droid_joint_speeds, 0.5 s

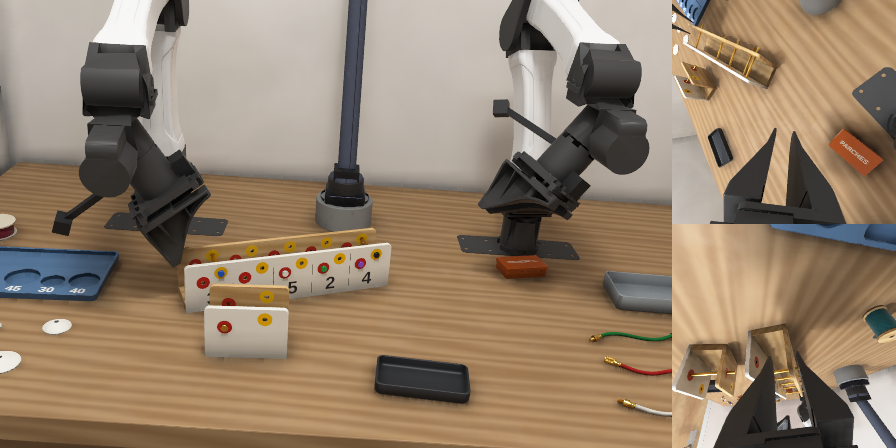R joints 3 2 116 73 60 -112, 298 -236 66, -20 49 -85, -93 -38 0, 30. L joints -10 -24 131 75 55 25, 195 209 130, 7 -57 -82, -56 66 -50, 20. Camera 1157 -17 509, -91 0 -41, -2 100 6

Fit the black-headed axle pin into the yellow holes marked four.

[-0.04, -0.08, -0.35, 0.33, 0.20, 0.01, 0.60, 0.00, 0.00, 0.00, 0.00, 0.00, 0.00, 0.74]
